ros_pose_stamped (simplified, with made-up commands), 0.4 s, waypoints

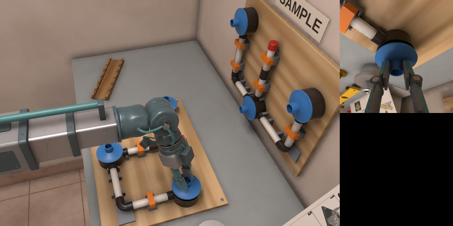R 697 -49 944, 23 -23 -95, 70 71 0, 23. Base. Camera 525 -455 1662, 20 66 -72, 96 -28 1
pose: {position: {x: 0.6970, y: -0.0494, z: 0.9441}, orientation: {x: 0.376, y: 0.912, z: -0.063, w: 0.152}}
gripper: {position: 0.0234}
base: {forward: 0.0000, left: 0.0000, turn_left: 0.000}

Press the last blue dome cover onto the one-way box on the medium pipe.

pose: {position: {x: 0.6972, y: -0.0496, z: 0.9310}, orientation: {x: 0.376, y: 0.912, z: -0.063, w: 0.152}}
gripper: {position: 0.0135}
